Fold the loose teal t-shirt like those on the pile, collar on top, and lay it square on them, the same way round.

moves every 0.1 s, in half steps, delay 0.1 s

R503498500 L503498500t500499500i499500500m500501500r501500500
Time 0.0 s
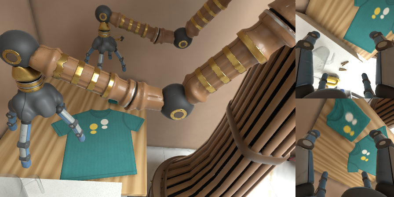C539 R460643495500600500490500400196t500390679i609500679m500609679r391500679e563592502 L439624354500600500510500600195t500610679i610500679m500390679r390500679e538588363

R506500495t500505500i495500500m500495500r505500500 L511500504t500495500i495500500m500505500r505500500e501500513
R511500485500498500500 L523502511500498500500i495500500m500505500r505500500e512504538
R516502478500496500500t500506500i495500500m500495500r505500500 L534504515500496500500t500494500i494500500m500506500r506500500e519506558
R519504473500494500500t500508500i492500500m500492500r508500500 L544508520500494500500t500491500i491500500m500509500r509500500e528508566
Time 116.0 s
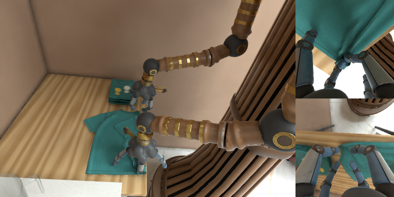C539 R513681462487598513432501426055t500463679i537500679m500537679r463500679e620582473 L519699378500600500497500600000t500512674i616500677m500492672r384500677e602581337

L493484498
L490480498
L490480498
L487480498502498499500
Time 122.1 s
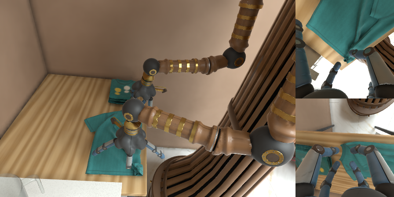C539 R513681462487598513432501426055t500463679i537500679m500537679r463500679e624601471 L506682376499600500497500600044t500532679i646500658m500468679r354500657e602599336

Re497540500 Le498540501
Re497540500 Le498540501
Re496534501 Le498534501
Re494528500 Le497528503
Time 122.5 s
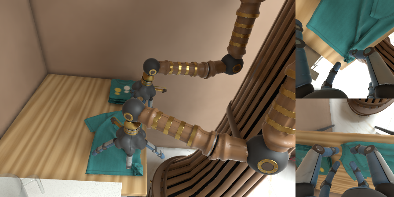C539 R513681462487598513432501426055t500463679i537500679m500537679r463500679e625609471 L506682376499600500497500600044t500532679i646500658m500468679r354500657e602608335

Re494522500 L503500500e498522504
Re494518500 Le498518504
R503502500
L501500502
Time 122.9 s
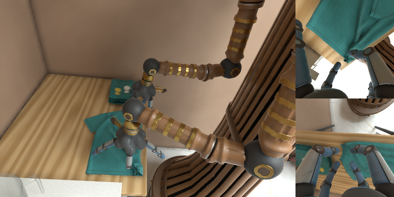C539 R513681462487598513432501426055t500463679i537500679m500537679r463500679e625613471 L506682376500600500497500600044t500532679i646500658m500468679r354500657e602611335

hold
R501500502
hold
hold
R479496494499502498500t500498500i502500500m500502500r498500500 L482500500
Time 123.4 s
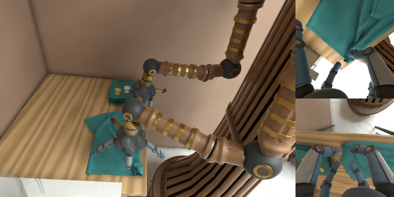C539 R513682462487598513432501426055t500463679i537500679m500537679r463500679e625613471 L506682376500600500497500600044t500532679i646500658m500468679r354500657e602611335

R457494487497504497500m500503500r497500500 L462500499
R439494485496504495500t500493500i507500500m500508500r492500500 L448500498
R432494483493504495500t500498500i502500500m500503500r497500500 L441500499
R426492480493504495500t500494500i507500500m500506500r494500500 L438498499
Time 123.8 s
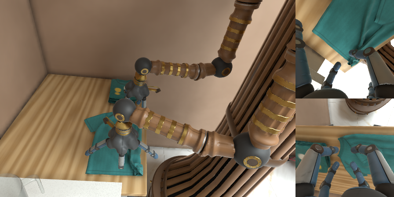C539 R501681458490599511430501429065t500458679i542500679m500542679r458500679e609614475 L495683375500600501497499600044t500532679i646500658m500468679r354500657e596613349

R423494479493504495500t500498500i503500500m500502500r498500500 L439498497
R421494479493504495500t500492500i508500500m500507500r493500500 L441498496
R419494481492506497500t500498500i502500500m500502500r498500500 L442498498
R419496481492506497500t500494500i506500500m500507500r493500500 L442498498
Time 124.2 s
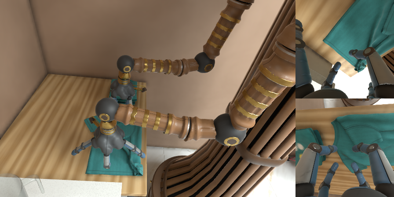C539 R483680454495600507427501431076t500452679i548500679m500547679r453500679e587611479 L481683375501600501497499600044t500532679i646500658m500468679r354500657e585612368

R420498485492506497500t500498500i502500500m500503500r497500500 L446498496e444484576
R424500487495504497500t500493500i507500500m500508500r492500500 L454502496
R428502488495504497500t500498500i502500500m500502500r498500500 L460506497
R434508489493504498500t500494500i507500500m500506500r494500500 L466510498
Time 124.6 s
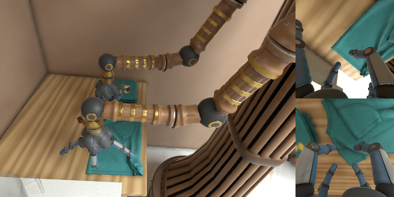C539 R466681450499600504425501434087t500447679i553500679m500553679r447500679e566604480 L470684374501600501497499600044t500532679i646500658m500468679r354500657e574609381

R440514492494504500500t500498500i503500500m500502500r498500500 L470516497
R447518494497504500500t500493500i508500500m500507500r493500500 L476522497
R452520494497504500500t500498500i502500500m500502500r498500500 L480524499
R460520497t500494500i506500500m500507500r493500500 L486520499
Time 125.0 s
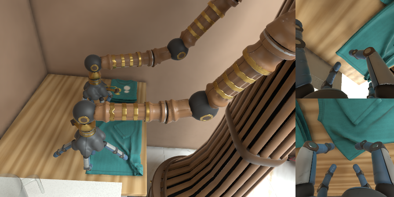C539 R453685449501600501423501437097t500441679i559500679m500558679r442500679e551596479 L464689374500600500497500600044t500532679i646500658m500468679r354500657e568606385

R470516499497502500500t500490500i510500500m500510500r490500500 L492516499
R484508500t500485500i515500500m500515500r485500500 L496508501
Rt500483500i518500500m500518500r482500500
Rt500483500i518500500m500519500r482500500
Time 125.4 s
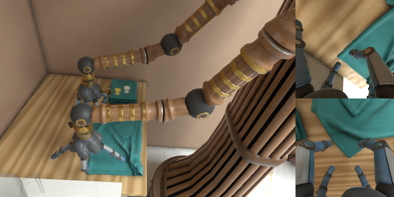C539 R448687449501600500422501437127t500426679i572500679m500572679r428500679e546592477 L462691374500600500497500600044t500532679i646500658m500468679r354500657e566605385

Rt500483500i518500500m500519500r481500500
Rt500485500i516500499m500516500r484500499
R502498499t500488500i518500499m500512500r483500499 L503500500
Rt500489500i524500496m500511500r477500496
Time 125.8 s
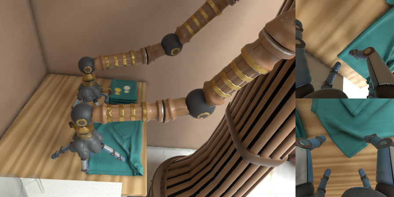C539 R449687449501600500422501437167t500406679i594500679m500593680r406500679e546593477 L463691374500600500497500600044t500532679i646500658m500468679r354500657e566605385

Rt500487500i538500489m500513500r462500489
Rt500488500i536500485m500513499r463500485
Rt500493500i532500482r468500482
Rt500496499r482500487
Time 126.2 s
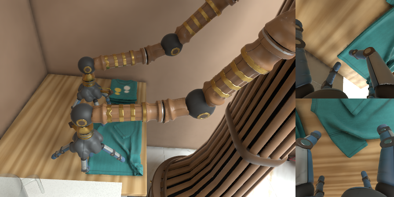C539 R449687448501600500422501437196t500392679i637500665m500608679r364500665e546593477 L463691374500600500497500600044t500532679i646500658m500468679r354500657e566606385

hold
Rt500499500
Rt500502500m500498500
Rt500506500m500495500
R501498502t500507500m500493500
Rt500511500m500490500
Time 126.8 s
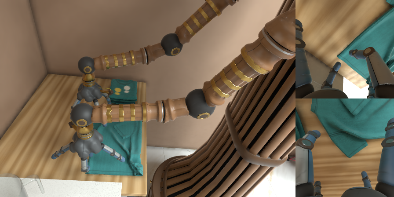C539 R449687448501600500422501437191t500394679i646500658m500605679r354500657e546593477 L463692374500600500497500600044t500532679i646500658m500468679r354500657e566605385

R501500502500502500500t500502501m500496501r501500501 L501498502
R501500502t500497500m500499500r499500500
R501500502t500501500m500496500 L501500502
R501500502500502503500t500509499m500490499
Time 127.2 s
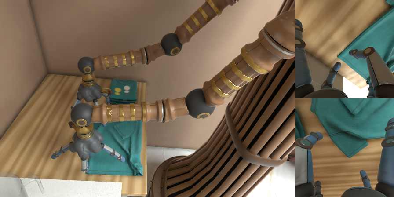C539 R448688449501600500422501438183t500397679i646500658m500599679r354500657e545592477 L462692374500600500497500600044t500532679i646500658m500468679r354500657e566605385

R500502500t500512499m500490499
R501502502t500510500m500489500 L503500500
R501502502t500507500m500488500 L501502502
R501504502500502500500t500505500m500488500
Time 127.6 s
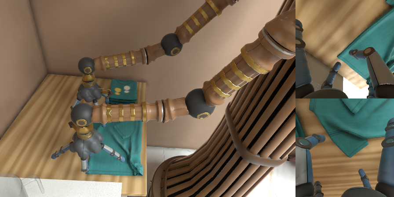C539 R448688449500600500421500439156t500411679i646500658m500586679r353500657e546592477 L463692374500600500497500600044t500532679i646500658m500468679r354500657e566605385

R500506500t500506500m500488500 L501500502
R500506500t500507500m500488500 L502502499
R501506502t500508500m500488500 L502502499
R501506502500502500500t500509500m500488500 L503502500
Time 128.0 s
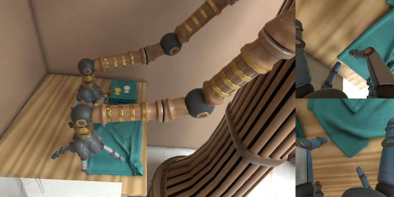C539 R447690449500600500420500439133t500419679i646500658m500571679r353500657e545592477 L462693374500600500497500600044t500532679i646500658m500468679r354500657e565605385

R503506500t500509500m500488500 L501502502
R503510500t500508500m500488500 L501506502
R501514502t500510500m500488500 L503508500
R501516502t500512500m500488500 L503512500
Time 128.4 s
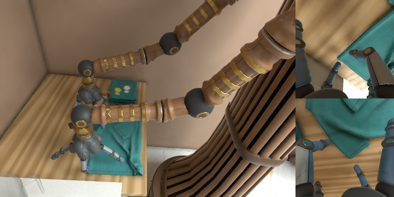C539 R447693449500600500420500440108t500430679i646500658m500557679r353500657e543591476 L462694374500600500497500600044t500532679i646500658m500468679r354500657e565605385

R503518500t500512500m500488500 L503516500
R503520500t500512500m500488500 L501516502
R503518500t500512500m500488500 L501516502
R503518500t500512500m500488500 L502514499500500500500
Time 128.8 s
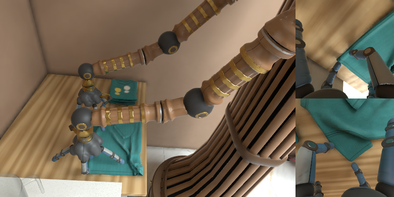C539 R447697449500600500420500440078t500445679i646500658m500543679r353500657e541589475 L462698374500600500497500600044t500532679i646500658m500468679r354500657e564605385

R503516500t500512500m500494500 L502510499
Rt500512500m500494500 L501506502
Rt500512500
Rt500502499m500494498r501500501
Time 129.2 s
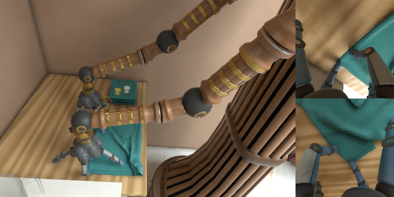C539 R447700449500600500420500440053t500461679i646500658m500534679r354500657e540588474 L462700374500600500497500600044t500532679i646500658m500468679r354500657e563604385

R503498500t500506497i497500503m500486495r504500503
Rt500510495i493500506m500480492r508500507
Rt500511496i491500507m500483493r508500506 L503498500
R503498500i492500506r508500506 L503500500
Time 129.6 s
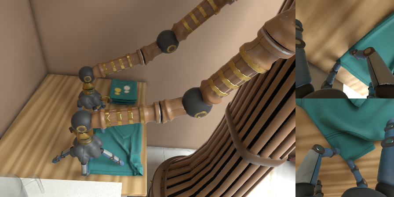C539 R447700449500600500420500440027t500471675i642500662m500518674r359500662e540588474 L462700374500600500497500600044t500532679i646500658m500468679r354500657e563604385

R504500502t500502500i492500506m500498500r508500506 L503502500
R504500502t500498502i492500505m500504503r508500505 L503502500
R503500500t500496503i492500505m500507505r508500505 L503502500
Ri492500505m500506504r508500505
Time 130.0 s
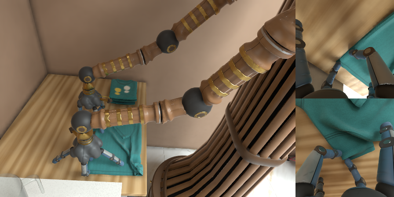C539 R447701449500600500420500440022t500473675i631500669m500514673r369500669e540587473 L462701374500600500497500600044t500532679i646500658m500468679r354500657e563604385

R503500500t500497502i494500503m500505503r506500503 L503502500
Ri499500500m500503502r501500500
Ri504500497r496500497 Lt500498500m500501501
R504500502i509500495m500503501r491500495 L503504500t500498499m500502499
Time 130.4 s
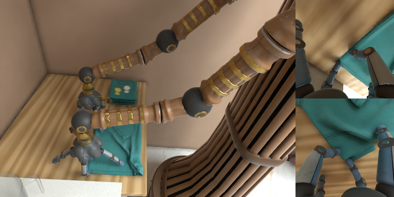C539 R447701449500600500420500440030t500471677i625500672m500520677r375500672e539587473 L462701374500600500497500600043t500532679i646500658m500468678r354500657e563604385

R504502502t500499501i512500492m500506501r489500493 Lt500493497i496500504m500509496r504500504
Rt500500502i514500490m500508502r487500491 Lt500489495i492500506m500515493r507500506
Rt500498502i513500490m500505502r487500490 Lt500490496m500515494r508500506
R503504500t500502502 Li492500506r508500506
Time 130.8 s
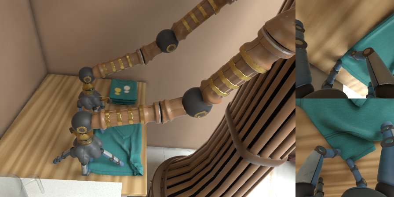C539 R447701449500600500420500440033t500471678i640500663m500524677r361500663e539587473 L462701374500600500497500600023t500523675i640500662m500479674r359500662e563604385

Rt500502499i503500498m500496499r496500497 L503500500t500497499i492500506m500505498r508500506
R506504500t500506497i495500504m500490496r505500504 L501502502t500497499i492500505m500503499r508500505
R506502500t500509495i492500507m500484492r507500506 Li492500505r508500505
Ri490500508m500488494r508500506 L502500499t500498500i492500505m500502500r508500505
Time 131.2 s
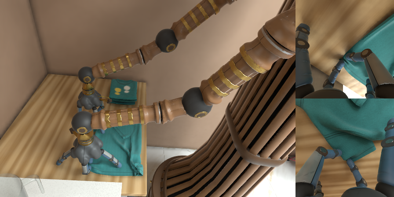C539 R447701449501600500420501440023t500476676i641500662m500518675r358500661e539587473 L462702374500600500497500600011t500517673i630500669m500487671r369500669e562604385

Rt500504499i493500505m500494498r508500506 Li492500505r508500505
R503498500t500499501i494500504m500501502r508500506 L504500499t500500501i491500505m500500501r509500505
R503500500t500497502i494500504m500505503r508500505 Lt500501502i491500504m500498502r509500504
R503500500t500496503i494500504m500506504r508500505 L503502500t500503503i493500503m500495504r507500503
